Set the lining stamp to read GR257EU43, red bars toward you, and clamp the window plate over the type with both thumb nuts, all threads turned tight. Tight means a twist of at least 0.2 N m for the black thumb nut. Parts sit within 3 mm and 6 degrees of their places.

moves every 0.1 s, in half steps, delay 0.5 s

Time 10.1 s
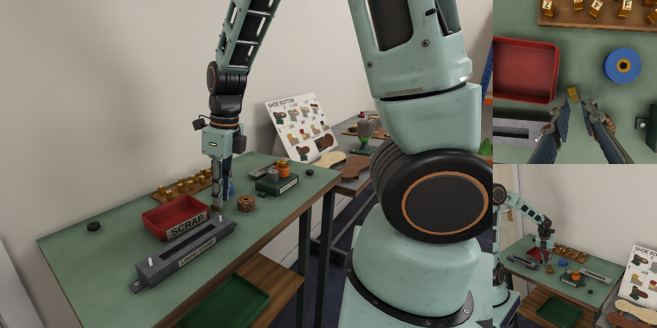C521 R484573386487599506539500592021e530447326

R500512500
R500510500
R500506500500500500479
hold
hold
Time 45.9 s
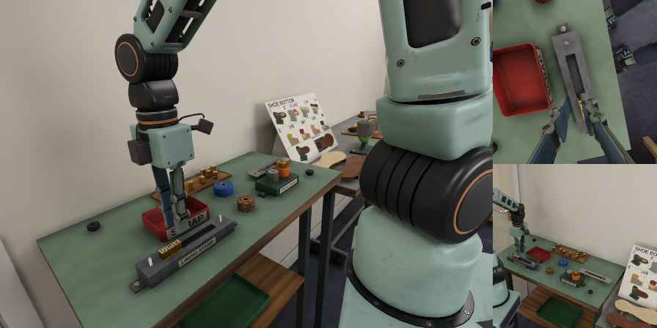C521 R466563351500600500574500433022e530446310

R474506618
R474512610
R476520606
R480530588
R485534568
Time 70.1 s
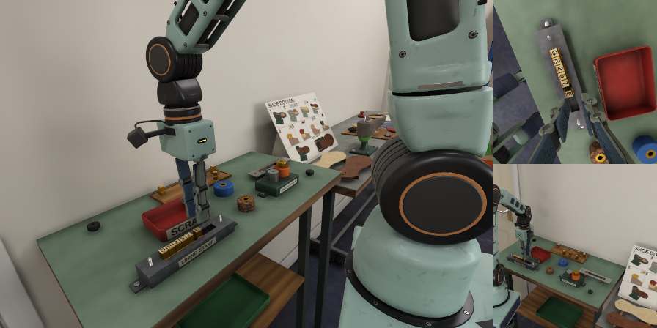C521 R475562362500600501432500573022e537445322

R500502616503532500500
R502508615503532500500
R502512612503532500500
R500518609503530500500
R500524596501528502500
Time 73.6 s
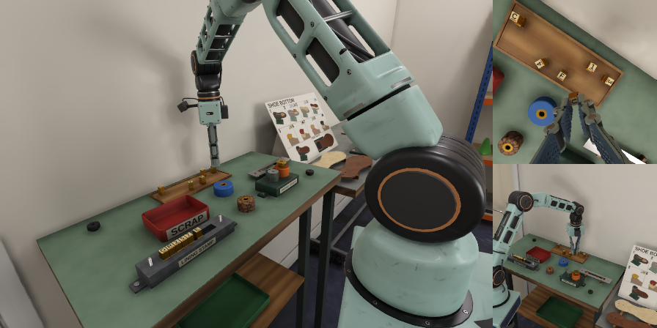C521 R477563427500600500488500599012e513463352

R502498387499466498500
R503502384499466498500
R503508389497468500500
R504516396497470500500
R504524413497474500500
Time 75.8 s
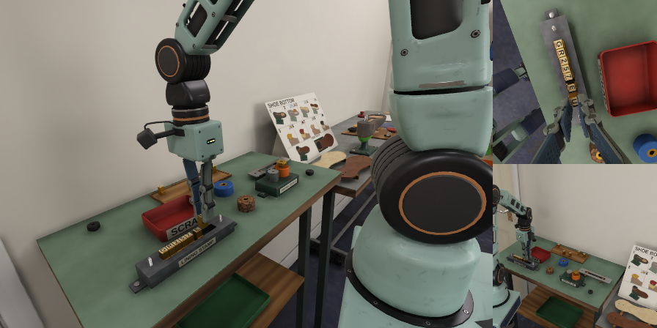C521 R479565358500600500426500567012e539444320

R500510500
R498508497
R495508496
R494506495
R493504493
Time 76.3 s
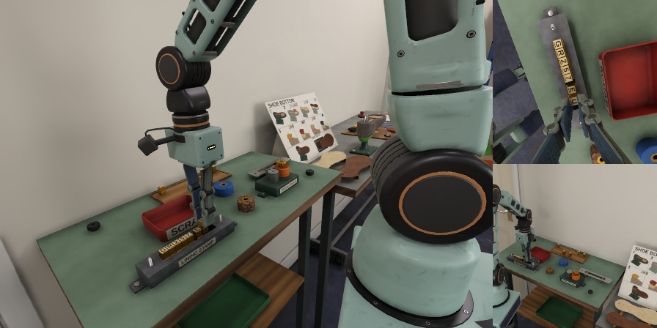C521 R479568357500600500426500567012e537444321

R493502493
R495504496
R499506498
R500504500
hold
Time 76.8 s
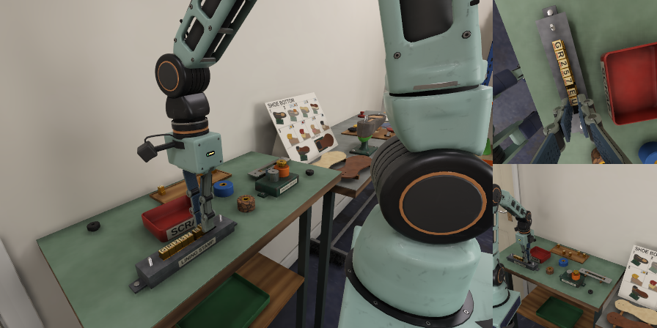C521 R478570357501600500426500567012e536445321

hold
R500500500500500500510
hold
hold
R500500500
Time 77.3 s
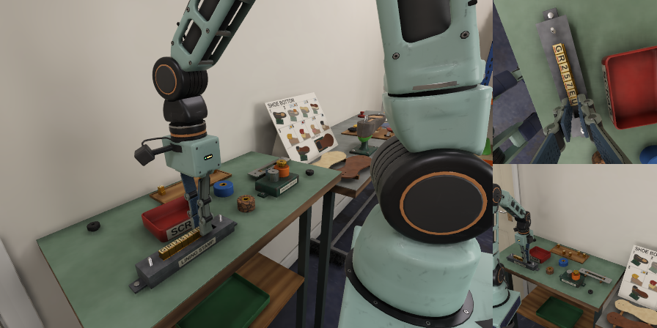C521 R477572356500600500426500567012e535445321

R500492500
R500474500
R496458515500504500500
R484448546500510500500
R475454575500516500500
R468468592500522500500
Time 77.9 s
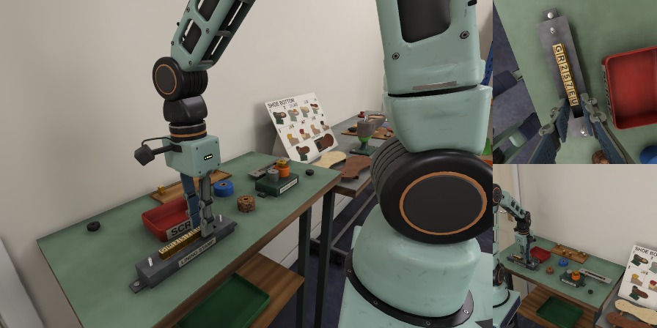C521 R477571356500600500426500567022e535445321

R465480602500526500500
R464490607500526500500
R463498606500524500500
R463504606501524502500
R465510605501526502500
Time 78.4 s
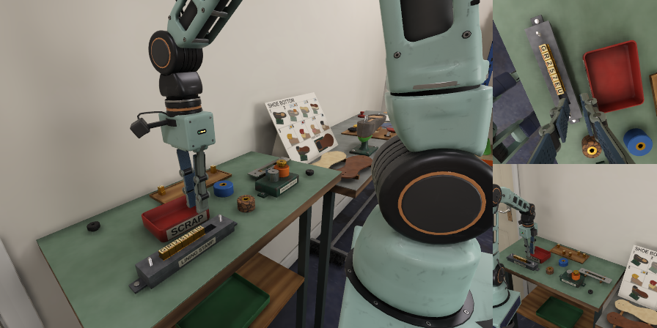C521 R474561365500600500431500572022e536445322

R465518602503524500500
R470526588503520500500e445548547
R476532569501518502500
R484534546501512502500
R492530523
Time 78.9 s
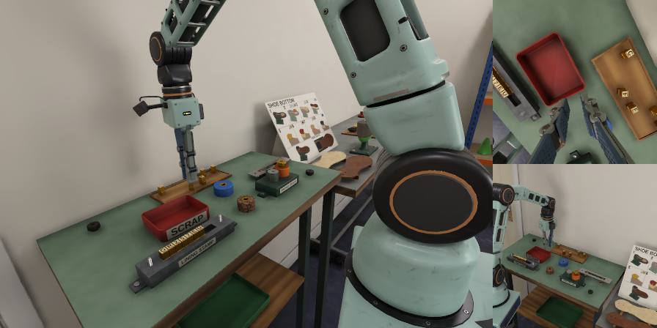C521 R464558397501600499452501588022e516455339

R496520508
R500510500
hold
hold
R499498498
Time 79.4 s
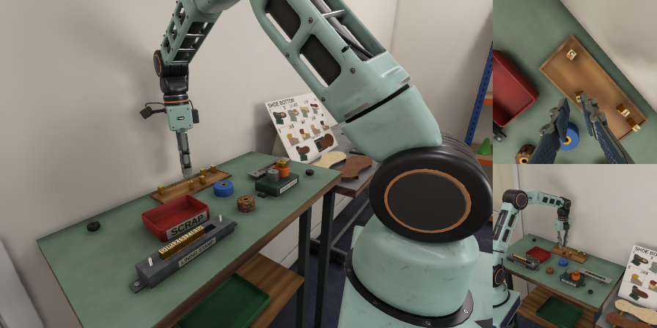C521 R458565415501600499466501594022e506465349

hold
R500500500
R500510500
R500520500
R500522500
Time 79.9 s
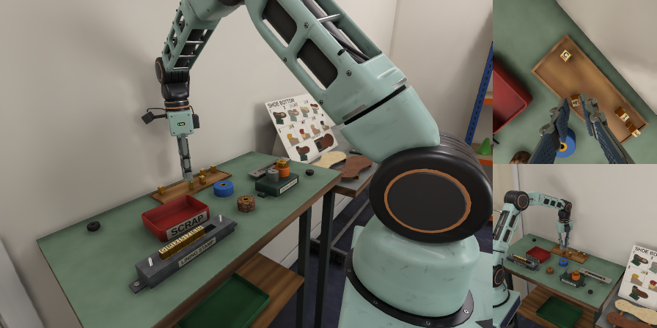C521 R458568416500600500467500594022e505466350

R500518500
R500514500
R500510500500500500478
hold
hold
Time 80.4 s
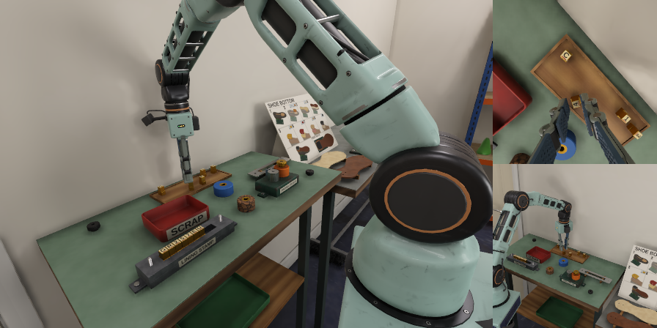C521 R457570416500600500467500594022e505467350

hold
hold
hold
R500498500
R500480500
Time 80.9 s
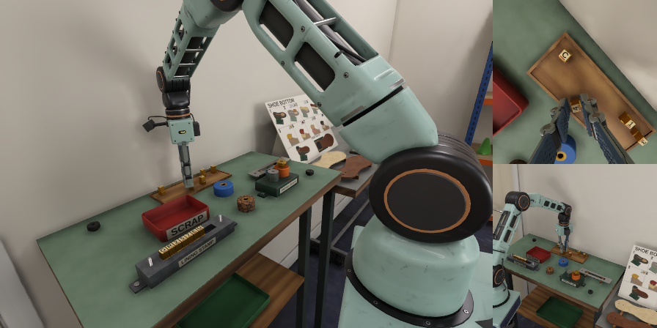C521 R457574416500600500467500594013e504468351

R502458496500506500500
R511442475500534500500
R521436450500568500500
R527446431500590500500
R531462423499602498500
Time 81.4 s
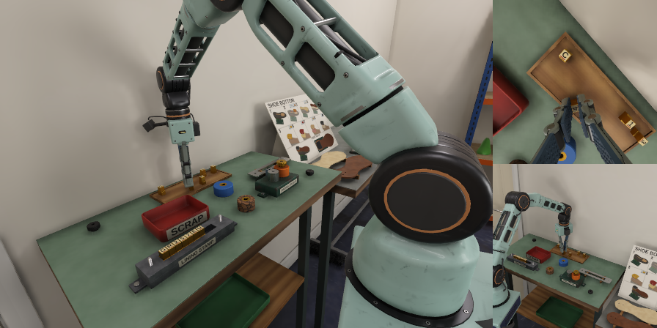C521 R457573416500600500467500594012e504467350

R532476422499604498500
R532484422499604498500
R533488419499608498500e538472440
R532494422499606498500e540476446
R531498423497604500500
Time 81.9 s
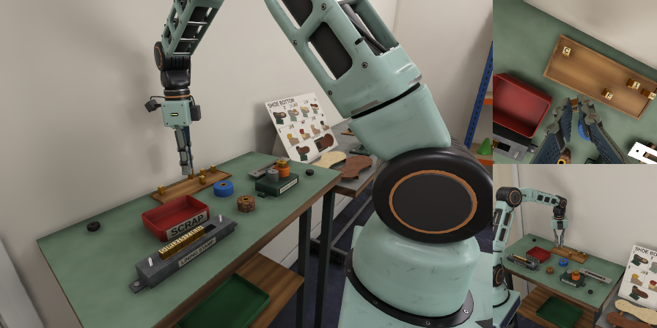C521 R462559404499600501521499598012e512456336

R532502422497606500500
R532508422499608498500
R531512423499604498500
R527520431500592500500
R523528446500574500500
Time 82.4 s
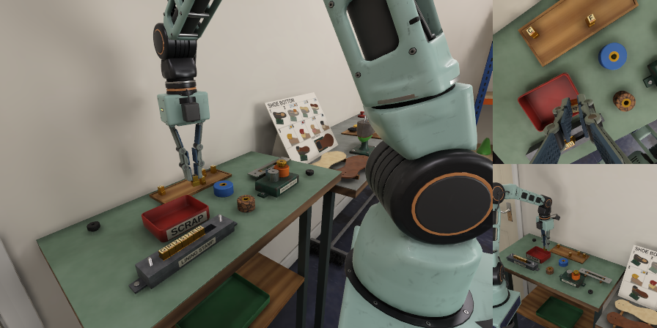C521 R470555384500600501590499544012e522449322

R513532466497548500500
R505528484497524500500
R502518496
hold
hold
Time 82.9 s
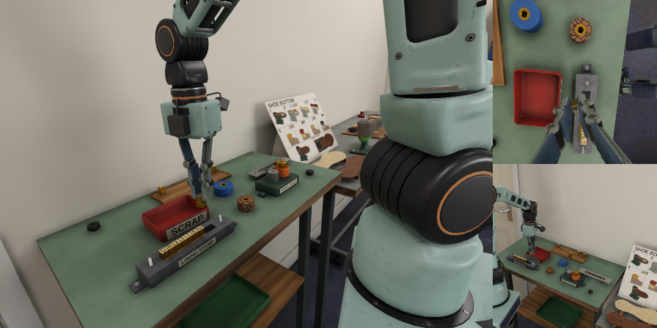C521 R478558364500600501588500452012e538444316

hold
R500502500
R500506500
R500508500
R500508500
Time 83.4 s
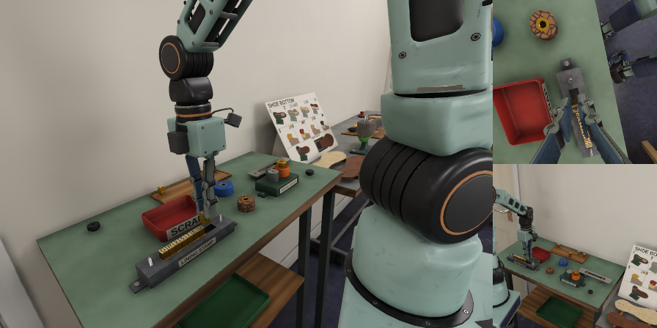C521 R480564359500600500574499433012e538444316

R499510498
R499510498501500502500
R499510498
R500510500
R500510500
R500508500
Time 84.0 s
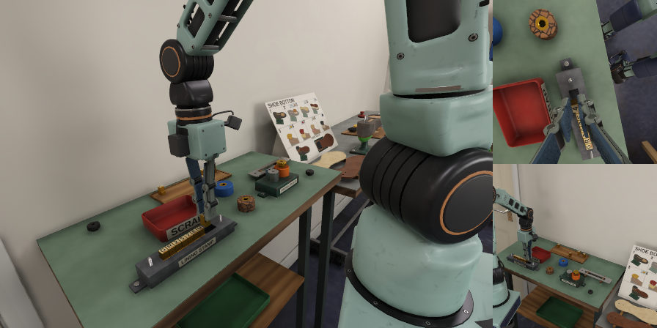C521 R480565359501600500574499433012e536444316

R500508500
R499510498
R499510498
R499510498
hold
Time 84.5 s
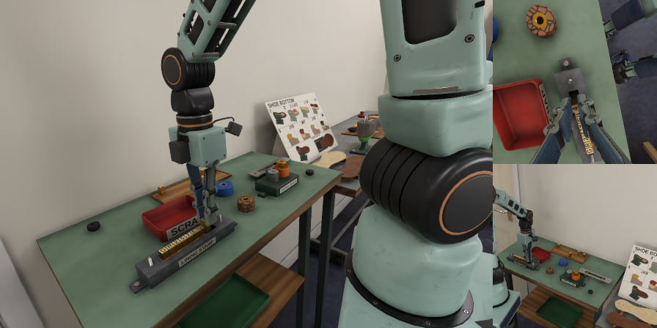C521 R480569359500600500574500433012e534445315

R500504500
hold
hold
hold
R499500498500500500510
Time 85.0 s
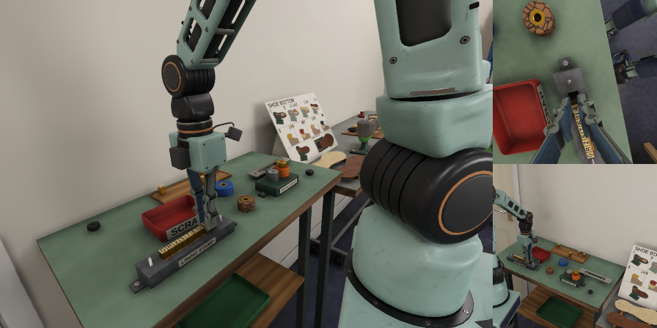C521 R479571359500600500574500433012e532445315

hold
hold
hold
R501490502
R501468504
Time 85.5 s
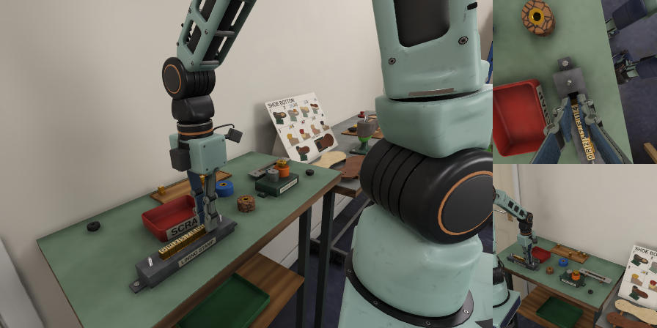C521 R479572358500600500574500433015e531445315

R499454523500488500500
R495452561500466500500
R490460596499448498500
R491472613499440498500
R491482620500436500500
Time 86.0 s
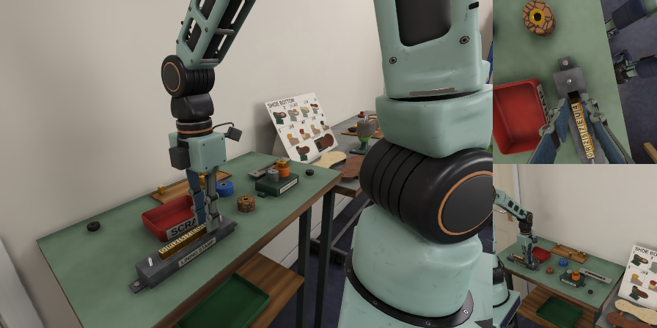C521 R479568359500600500574500433022e534445315

R490488623500434500500
R489494621503434500500
R489500621503432500500
R490502623501432502500
R491506620501434502500
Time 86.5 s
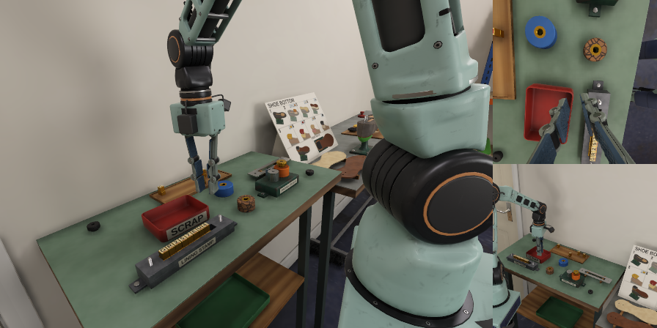C521 R478559384500600499597499474022e524448322

R492510622501434502500
R489516621501434502500
R490524609503440500500e479566584
R491530590503450500500e484562571
R493532565503464500500
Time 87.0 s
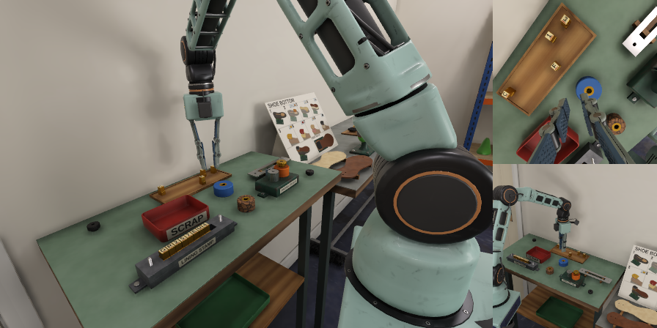C521 R476558414501600499596500530022e512457338

R496530535502482503500
R498522511501494502500
R498510501503498500500
hold
hold
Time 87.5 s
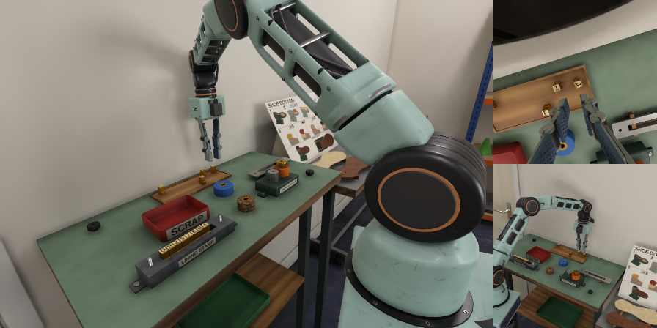C521 R474565444501600499565500576022e506477365

hold
R500510500
R500520500
R500524500
R500520500
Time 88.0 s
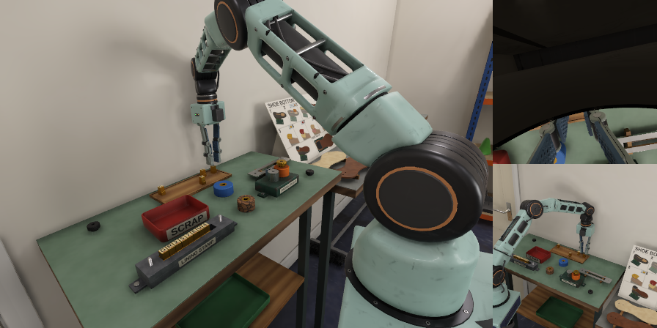C521 R474568446500600500562500578022e505478366

R500512500
R500506500500500500478
R500504500
hold
hold
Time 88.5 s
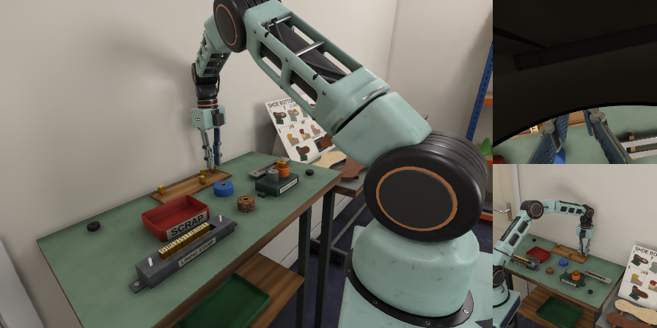C521 R474573446501600500562500578022e505479367

hold
hold
R500496500
R500478500
R503456493500496500500
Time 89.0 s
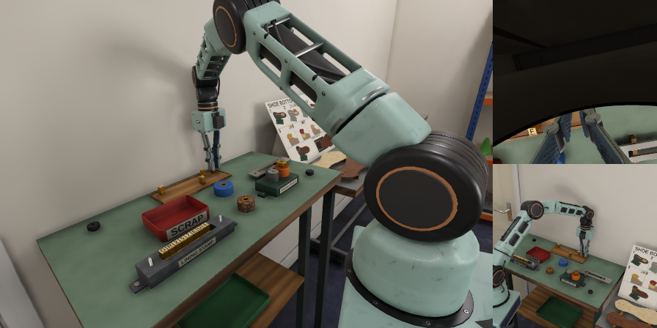C521 R474574446501600500562500578012e505480367

R506442464500480500500
R508440430500464500500
R510448401500452500500
R512462387499444498500
R513476382499440498500
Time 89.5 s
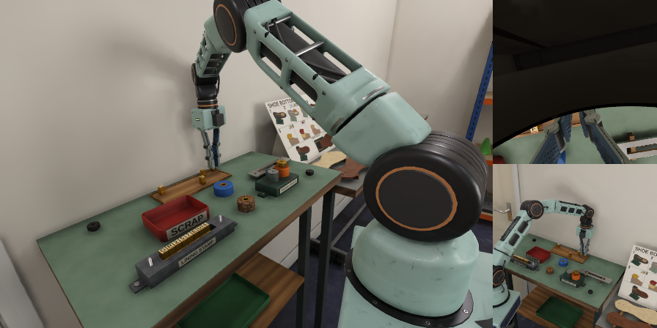C521 R474570446501600500562499578012e505479367

R514482379498438497500
R515488381498438497500
R514494379497438500500
R514498376497436500500
R515500378499438498500
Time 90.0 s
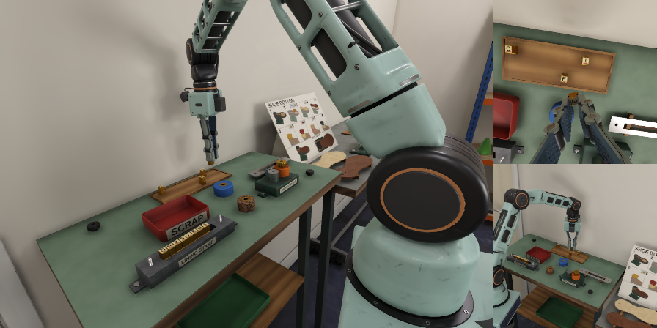C521 R476557422500600501525499597012e514461350

R514508379499438498500
R513516385497440500500
R511524403497450500500
R509528427497462500500
R504530455497476500500
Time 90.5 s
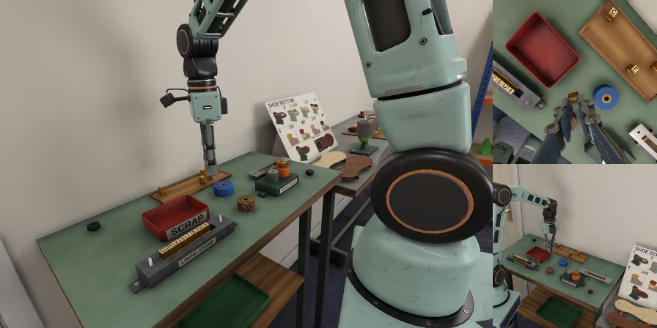C521 R480555386500600501461499592012e534446328

R501526482499490498500
R501516494
hold
R500500500
hold
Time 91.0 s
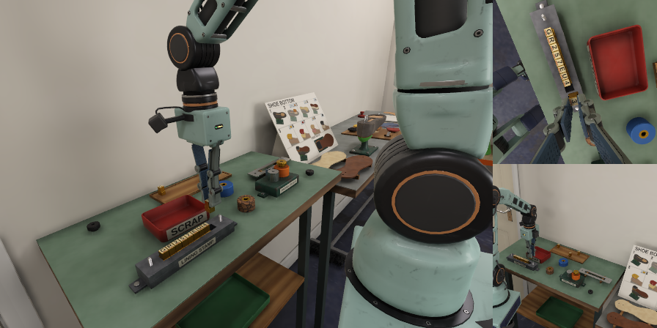C521 R482562362500600501427500568012e543443320

hold
hold
R500502500
R500506500
R500508500
